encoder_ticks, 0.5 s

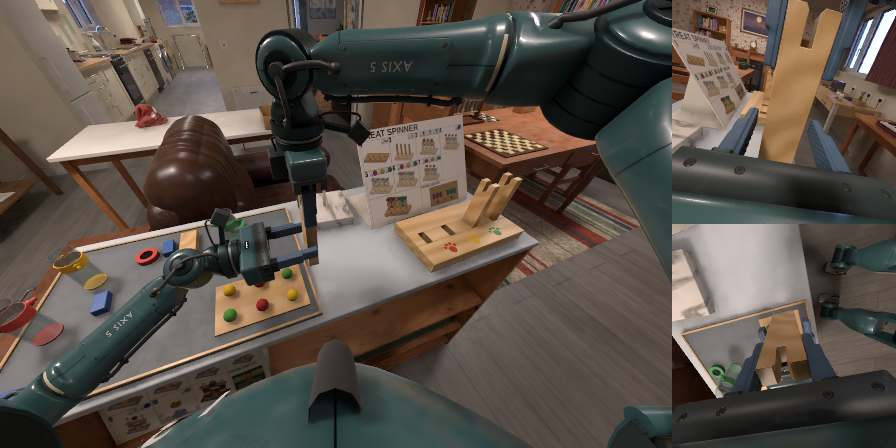R joints 115 6 -98 85 -65 87 -31, 418 51 1102, 0 1 -100, -95 -32 -1, 44. L joints 11 41 -26 120 -67 35 -64, 416 56 1031, 32 -95 2, -95 -32 -1, 62. Torso joints 414. Base. Camera 113 0 1348, 74 0 -67, 0 -100 0
3352,2112,937,3018,1305,3036,1693,44,2176,2519,1757,3408,1282,2443,1319,62,414,0,0,2048

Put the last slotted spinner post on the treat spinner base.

3352,2116,936,3019,1304,3036,1690,34,2126,2616,1866,3400,1349,2547,1234,62,414,0,0,2048
